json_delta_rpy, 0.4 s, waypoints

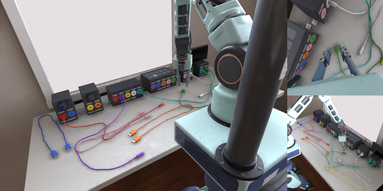R 510 -208 842, 17 -19 -97, -75 -66 0, 34. Base. Camera -208 390 1303, 79 -36 -50, -46 -88 -10

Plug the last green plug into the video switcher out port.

{"arm": {"position": {"x": -6.0, "y": 6.3, "z": -41.1}, "rotation": {"roll": 0.0, "pitch": 0.5, "yaw": -0.9}}, "base": {"forward": 0.2, "left": -0.1, "turn_left": 0.0}}
